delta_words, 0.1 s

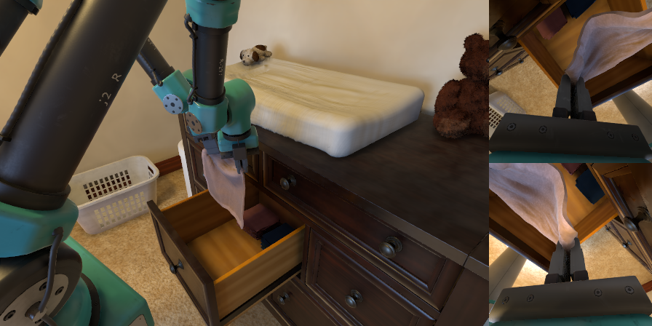R -26 398 645, 6 99 15, 99 -7 8, 5. L -109 400 750, 23 97 0, -13 4 -99, 5. Camera 805, -2 52 85, 100 5 0

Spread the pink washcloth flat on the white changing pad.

R right 4 up 34 away 2 tipaway 2 ccw 1 tipright 2 close 1 L right 5 up 34 away 2 tipaway 1 tipright 2 close 1
